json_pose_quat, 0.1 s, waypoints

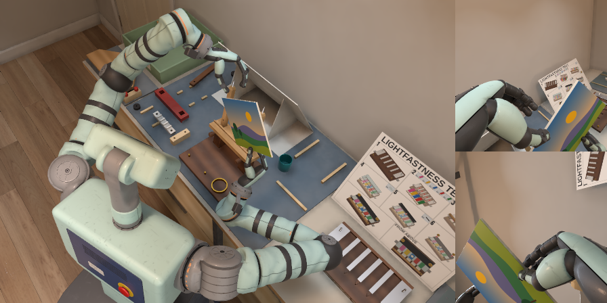R 418 -133 342, 31 43 85, 81 -59 0, 0, tips 14 33 104, 18 44 105, 2 43 105. L 461 -41 502, -25 -47 -85, -82 56 -7, 32, tips 13 -17 105, 18 -61 106, 4 -62 105. Base. Camera -150 -394 1192, 50 30 -81, 53 -85 1
{"right": {"position": [0.418, -0.133, 0.342], "rotation": [0.434, -0.245, -0.126, -0.858], "gripper": 0.000, "thumb": [0.014, 0.033, 0.104], "index": [0.018, 0.044, 0.105], "middle": [0.002, 0.043, 0.105]}, "left": {"position": [0.461, -0.041, 0.502], "rotation": [0.228, 0.439, -0.855, 0.158], "gripper": 0.032, "thumb": [0.013, -0.017, 0.105], "index": [0.018, -0.061, 0.106], "middle": [0.004, -0.062, 0.105]}, "base": [0.000, 0.000, 0.000]}

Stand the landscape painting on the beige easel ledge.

{"right": {"position": [0.415, -0.130, 0.341], "rotation": [0.433, -0.239, -0.139, -0.858], "thumb": [0.017, 0.068, 0.081], "index": [0.016, 0.020, 0.089], "middle": [0.005, 0.029, 0.096]}, "left": {"position": [0.461, -0.041, 0.501], "gripper": 0.031, "middle": [0.004, -0.061, 0.105]}, "base": [0.000, -0.001, 0.001]}
